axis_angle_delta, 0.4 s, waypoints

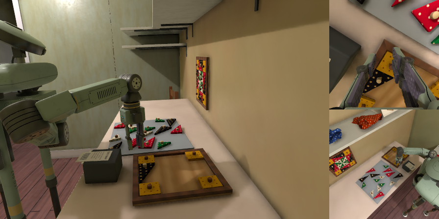R 576 -70 78, 1 -1 -100, 83 56 0, 32. Base. Camera 668 -890 426, 4 97 -25, 100 -5 -4

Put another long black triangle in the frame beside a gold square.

position: -9.2 7.2 -0.8; rotation: 0.05 0.04 -1.00 10.7
base: 0.0 0.0 0.0
